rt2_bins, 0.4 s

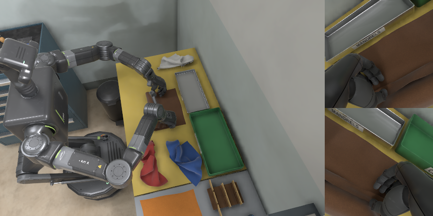R 564 -96 20, -26 16 -95, 97 0 -26, 21, tips 15 29 124, 21 65 125, 4 64 125, -13 65 121, -28 68 110. L 565 86 20, -25 -14 -96, -97 0 25, 16, tips 15 -33 123, 21 -64 125, 4 -64 124, -13 -62 122, -28 -64 109. Base. Camera 488 -621 1037, 7 51 -86, 97 -23 -6

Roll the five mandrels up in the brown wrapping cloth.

0 130 127 140 128 121 128 200 128 128 128 128 128 128 128 128 128 128 128 128 128 128 128 130 128 141 127 123 128 200 127 135 130 128 127 129 128 127 129 128 125 128 128 125 128 128 128 128
